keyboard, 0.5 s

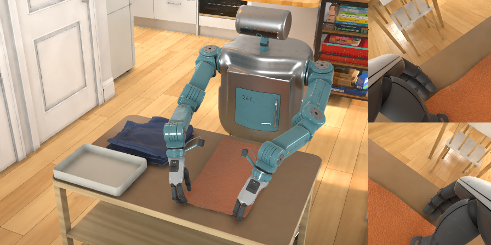R 6 1002 1341, 31 95 10, -34 21 -92, 40, tips 15 19 124, 21 74 126, 4 74 125. L 190 1001 1255, -12 94 30, 49 -21 85, 40, tips 15 -19 124, 21 -75 125, 4 -74 125. Base. Camera 1829, 0 47 88, 100 0 0

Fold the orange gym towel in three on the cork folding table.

R> a2 s3 L> a2 s5 x1
